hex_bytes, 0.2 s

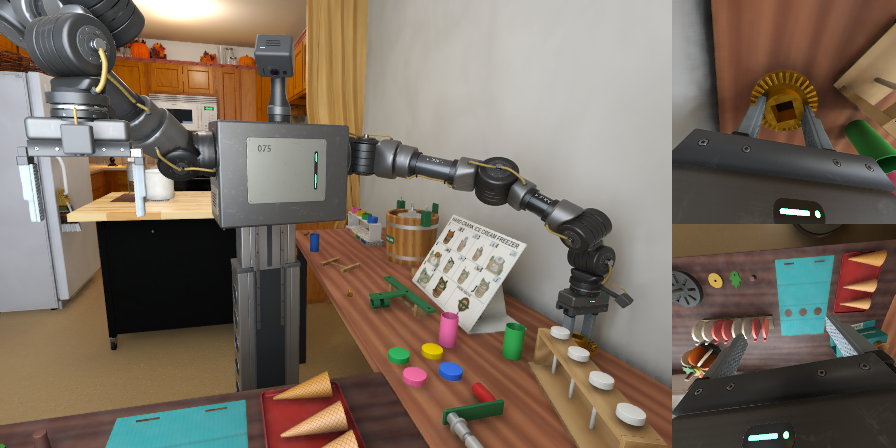R -334 106 518, 0 100 0, 91 0 41, 110. L 610 467 863, 0 100 0, -96 0 -27, 49. Base. Camera 519, 1 22 98, 100 -3 0

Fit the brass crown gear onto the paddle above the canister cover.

800800800800800800000800800800800800800A58800800800
